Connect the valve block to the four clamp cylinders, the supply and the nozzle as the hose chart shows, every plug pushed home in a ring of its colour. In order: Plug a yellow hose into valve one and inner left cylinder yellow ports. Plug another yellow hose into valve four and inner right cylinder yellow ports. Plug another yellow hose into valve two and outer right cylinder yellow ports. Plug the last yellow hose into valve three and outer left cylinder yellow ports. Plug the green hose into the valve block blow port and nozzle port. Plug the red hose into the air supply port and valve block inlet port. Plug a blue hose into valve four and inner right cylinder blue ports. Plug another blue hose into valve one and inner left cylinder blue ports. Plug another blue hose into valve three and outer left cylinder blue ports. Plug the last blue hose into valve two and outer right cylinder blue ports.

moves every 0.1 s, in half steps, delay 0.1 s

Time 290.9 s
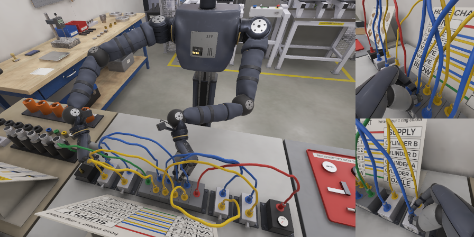C544 R417647339563578495484506402001t514535624i516558625m507545563r490543556l478542551e397585441 L490649322465577447422508563000t518462624i516446626m507455563r490458556l478458551e560625395

hold
hold
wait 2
L503502500t499480491i504522490r500499500
L504498501t498489496i502511495m500501504r500500503l500500501
L512488511t497503499i499496499m500501506r500501504l501502506
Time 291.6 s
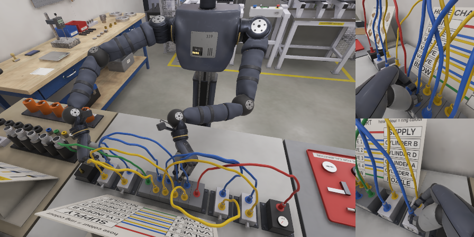C544 R417648339563578495484506402001t514535624i516558625m507545563r490543556l478542551e397585441 L490649322465577447422507563000t518462624i517446626m507456564r490458557l478458552e561625395

L522476527t497509500i499489499m500502508r500502508l501503506
L531470553t498509500i499489500m500502505r500501504l501502505e535512503
L531476573502500501500t499507500i499492500m500501504r500500502l500500503e537518510
L525488576t500502500r500500502l500500502e531522518
L516498569m499499502e523522520
